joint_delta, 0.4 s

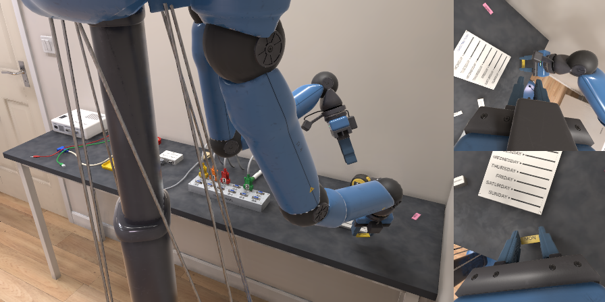R joints -28 18 60 24 -64 119, 492 97 860, 6 45 -89, 99 -15 -1, 39. L joints 8 -2 122 29 -106 -10, 456 165 1068, 26 -44 -86, -29 -89 36, 24. Torso joints 830. Base. Camera -15 -760 1610, 11 88 -46, 99 -14 -2

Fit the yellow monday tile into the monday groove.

R529463584702416324461 L489492471491538495500 B500500500
